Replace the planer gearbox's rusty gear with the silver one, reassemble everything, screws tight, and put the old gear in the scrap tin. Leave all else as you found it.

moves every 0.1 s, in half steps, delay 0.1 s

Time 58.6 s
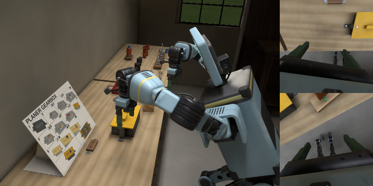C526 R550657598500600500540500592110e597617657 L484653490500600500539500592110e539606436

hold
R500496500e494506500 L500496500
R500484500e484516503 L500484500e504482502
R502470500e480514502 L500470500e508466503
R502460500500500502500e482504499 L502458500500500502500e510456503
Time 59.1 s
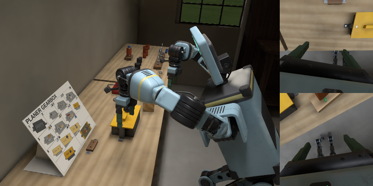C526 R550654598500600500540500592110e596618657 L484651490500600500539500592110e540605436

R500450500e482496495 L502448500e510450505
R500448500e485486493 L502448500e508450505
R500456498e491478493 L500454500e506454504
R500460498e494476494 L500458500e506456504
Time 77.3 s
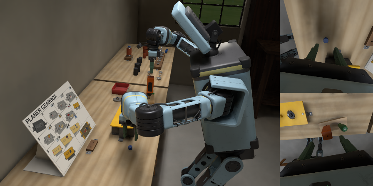C526 R518637616500600500503500600084e562602676 L491688512500600500406500533057e507614438

L493460592498490500500e466480585
L490472599500490500500e469488594
L491484601500492500500e474494596
L491488603500492500500e480498597
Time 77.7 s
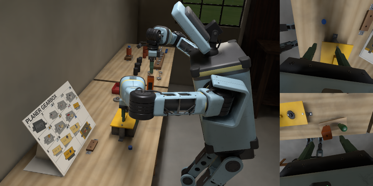C526 R518637616500600500503500600084e562602676 L489677533500600500403500525062e499609461

L491490603500492500500e486500600
L489488603502494502500e493498603
L490490599502494502500e500500595
L493490588500494500500e504502586
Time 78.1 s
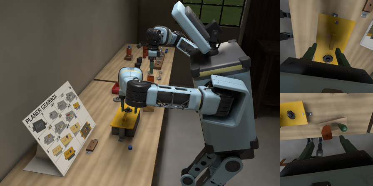C526 R518637616500600500503500600084e562602676 L487675553500600499402500521062e497608478

L494492570500494500500e508500570
L495498543
R500498500 L496496523
hold
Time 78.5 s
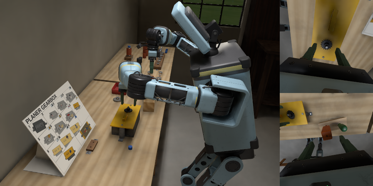C526 R518637616500600500503500600084e562602676 L485673569500600499401500517062e498609494

hold
hold
hold
hold
R500518502500500502478 L500508500500500500473
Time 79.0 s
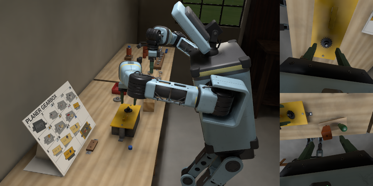C526 R518637616500600500503500600084e562602676 L485673569500600500401500517062e498609494

R500540502 L500518498502498500500
R500570502502502500500 L500532500
R498590502 L500538500
R500596502 L500532500
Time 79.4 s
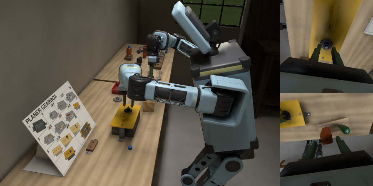C526 R518648616500600501504499600062e562606677 L485678569500600501401500516035e498611494

R500586502e510532509 L500520500
R500562502e507520505 L500510500
R500538500e502512502 L500504500
R500518500
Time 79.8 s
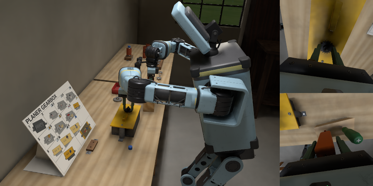C526 R518665617500600501504499600062e564614678 L485682569500600500401500516035e498614494

hold
hold
L500500500500500500465
hold
hold
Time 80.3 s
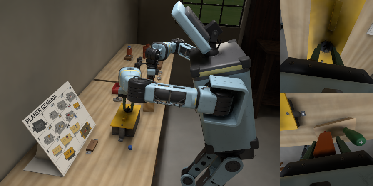C526 R518666617500600501504499600062e564614679 L485682569500600500401500516034e498614494

hold
R500500500500500500460
R500500500500500500460
R500500500500500500460
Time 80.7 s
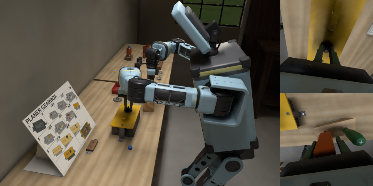C526 R518666617500600501504499600058e564614679 L485682569500600500401500516020e498614494

R500500500500500500460
R500500500500500500490
R500500500500500500490
R500500500500500500490
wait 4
R500482500 L500486500
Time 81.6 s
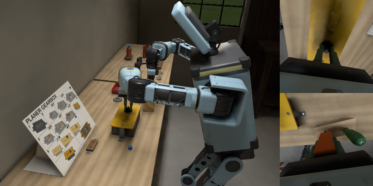C526 R518666617500600500504500600042e564614679 L485682569500600500401500516020e498614494

R500464500 L500468500
R500440500 L500450498
R500426498 L503444493500502500500
R499422496 L510452476500504500500e499464472
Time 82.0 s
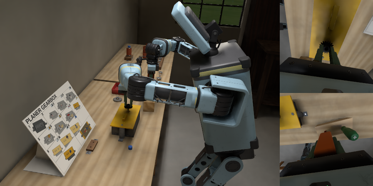C526 R518657617500600500504500600042e564611678 L485675569500600500401500516020e498611493

R496430490 L518472452500506500500
R483452462 L527496429500508500500
R470476432e434476458 L534518413498508500500
R461488411e419478443 L535528407498506500500
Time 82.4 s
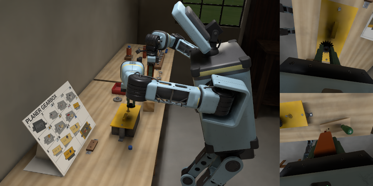C526 R516644611500600500504500600042e559605675 L490670558499600501402499521020e497606483

R455492402e415480431 L535526407500506498500
R453492400e418482423 L535524409500508498500
R455494400e426486419 L537530409500508498500
R455492400e433486414 L535528409500508500500
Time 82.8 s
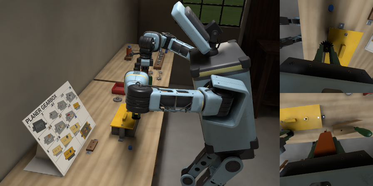C526 R506643590500600501504499600042e541601661 L498676537500600500404500526020e499608463

R455494400500498502500e438488407 L535530409500508500500
R455496400e446490406 L534544415498508500500
R453494400e453490402 L528558428498508500500
R453492400e461490399 L518572452500506500500
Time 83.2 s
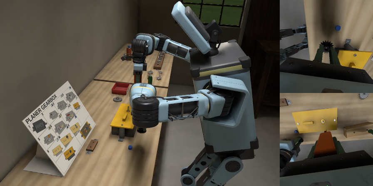C526 R496642568500600501503499600042e528599640 L506685518499600500405499532020e504612445

R453492400e466492394 L510582476500506498500
R453492400e474494391 L503568491
R453494402e484494391 L500546498
R456494408e492494394 L500528500
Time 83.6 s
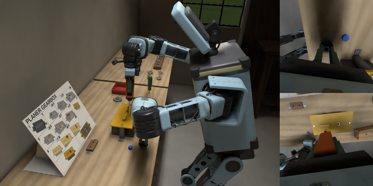C526 R485641544500600501503499600042e519597611 L507701513500600500407500536020e507621440

R462498419e498500403 L502518502
R475508447e500506437 L502510500
R488514478e500508474 L500506500
R493510497498498500500e499506496
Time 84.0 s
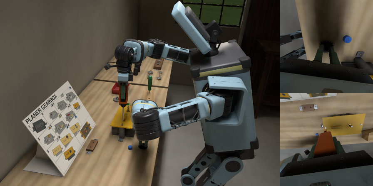C526 R480643531500600501503499600042e519598596 L508703513500600500407500536020e506622440

hold
R498500500500500500500
hold
hold
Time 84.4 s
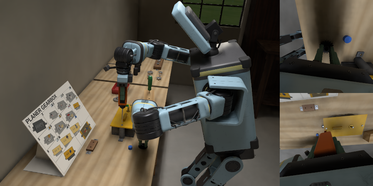C526 R479643531500600500503500600042e519598596 L508703513500600500407500536020e507622440

hold
L500500500
hold
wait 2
R500508502 L500500500500500500515
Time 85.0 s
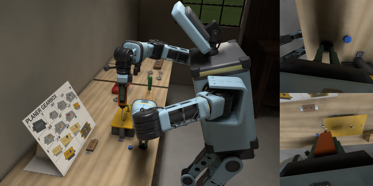C526 R479643531500600500503500600042e519598596 L508703513500600500407500536020e507622440

R498518502
R498522500 L500494500
R500520500 L500486500
R500520500 L500470500
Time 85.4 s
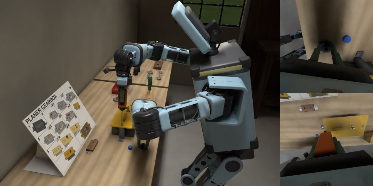C526 R479647531500600500503500600042e519600597 L507702513500600500407500536035e507622440

R500520500 L502458500
R498520500 L500462500
L498474500
L498486500
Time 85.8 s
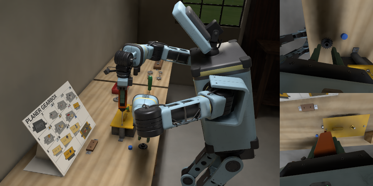C526 R479647531500600500503500600042e519600597 L508694513500600500407500536035e507618439

hold
hold
hold
hold
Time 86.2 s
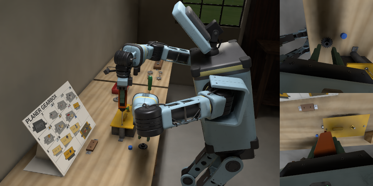C526 R479647531500600500503500600042e519600597 L508693513500600500407500536035e507617439

hold
R498520500 L494500499
hold
hold
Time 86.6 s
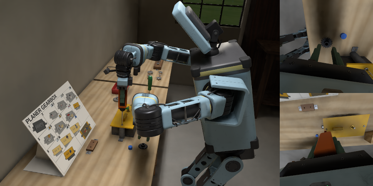C526 R479647531500600500503500600042e519600597 L508693513500600500407500536035e507617439

hold
hold
hold
hold
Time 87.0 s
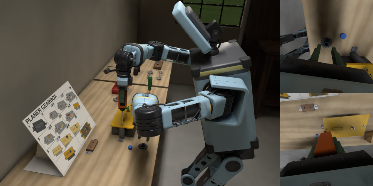C526 R479647531499600500503500600042e519600597 L508693513500600500407500536035e507617439

hold
R498522500
hold
R498520500
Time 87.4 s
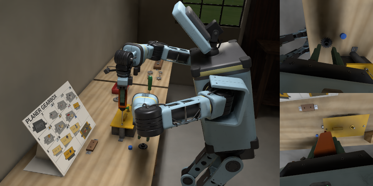C526 R479647531499600500503500600042e519600597 L508693513500600500407500536035e507617439

hold
hold
hold
hold
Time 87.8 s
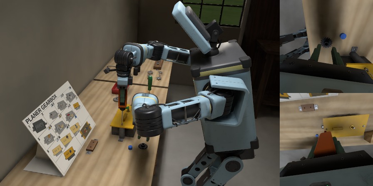C526 R479646531499600500503500600042e519600597 L508693513500600500407500536035e507617439

R496520501
hold
R498522500
hold
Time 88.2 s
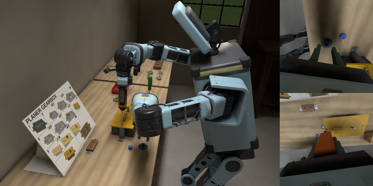C526 R479646531500600500503500600042e519600597 L508693513500600500407500536035e507617439

hold
hold
hold
hold
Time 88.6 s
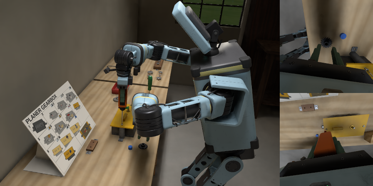C526 R479646531499600500503500600042e519600597 L508693513500600500407500536035e507617439

hold
R498520500
R498508500
R498492502
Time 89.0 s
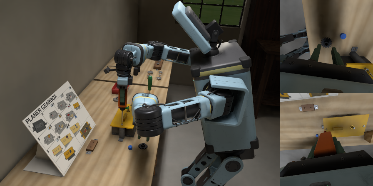C526 R479646531499600500503500600042e519600597 L508693513500600500407500536035e507617439

R499472506
R503454516
R510464547
R515482579
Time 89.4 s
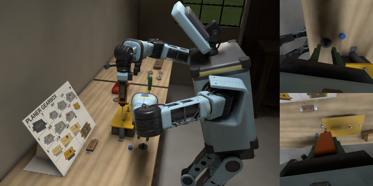C526 R479640534499600500503500600042e519597598 L507693513500600500407500536035e507617439

R517494601
R518496607
R520496606
R522496606
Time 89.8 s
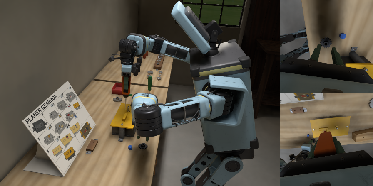C526 R483638556499600500503500600042e521596619 L507693513500600500407500536035e507617439

R520494606500500498500
R520496604
R518510594e538508579
R515522577e533512563
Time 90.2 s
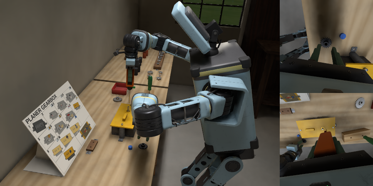C526 R487638578499600500503500600042e527598639 L507693513500600500407500536035e507617439

R508526545e520514537
R503524518
R500514502
hold
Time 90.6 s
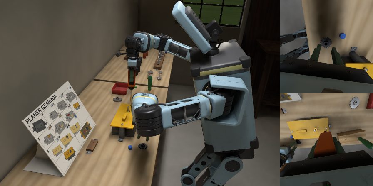C526 R489643587500600500503500600042e532601649 L507693513500600500407500536035e507617439

hold
hold
hold
R500508500
R500518498
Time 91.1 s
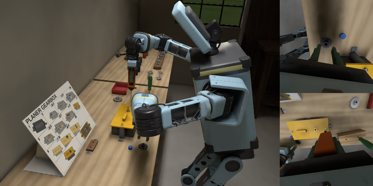C526 R489644587500600500503500600042e532601649 L507693513500600500407500536035e507617439

R500522500
R500520500
R500516500
R500518500
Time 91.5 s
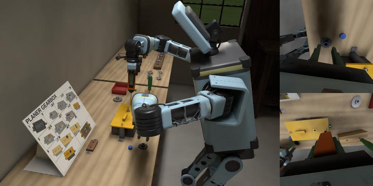C526 R489647587500600500503500600042e532603649 L507693513500600500407500536035e507617439

R498520500
R498518500
hold
hold
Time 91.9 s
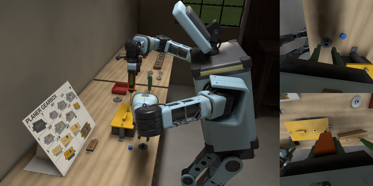C526 R489647587500600500503500600042e532603649 L508693513500600500407500536035e507617439

hold
hold
hold
hold
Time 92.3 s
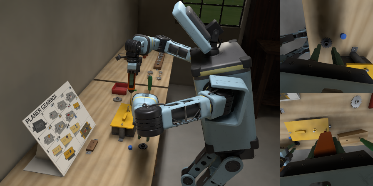C526 R489647587500600500503500600042e532603649 L508693513500600500407500536035e507617439

hold
hold
hold
hold
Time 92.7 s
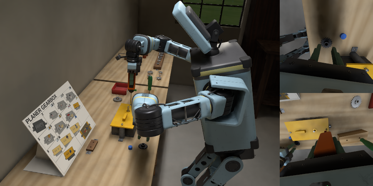C526 R489647587500600500503500600042e532603649 L508693513500600500407500536035e507617439

hold
R498520500
hold
hold
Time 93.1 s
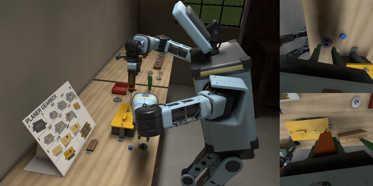C526 R489647587500600500503500600042e532603649 L508693513500600500407500536035e507617439

hold
R498520500
hold
hold
